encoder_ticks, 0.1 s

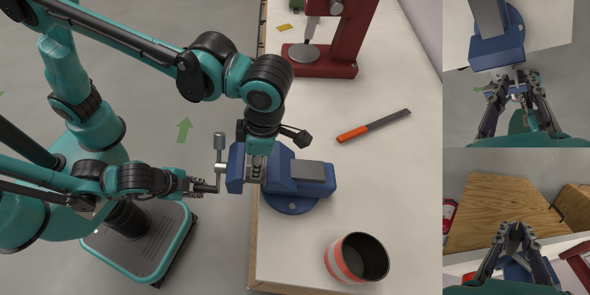R joints -32 26 151 14 61 14, 461 146 6, 30 43 -85, -30 89 35, 18. L joints 2 26 102 0 89 17, 609 199 185, 1 0 -100, 32 -95 0, 34. Torso joints 143. Camera 677 -67 687, -28 46 -84, 90 44 -5
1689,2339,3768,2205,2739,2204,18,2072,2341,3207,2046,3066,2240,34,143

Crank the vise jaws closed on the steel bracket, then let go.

1674,2349,3775,2197,2739,2219,13,2073,2330,3118,2046,3066,2238,49,143
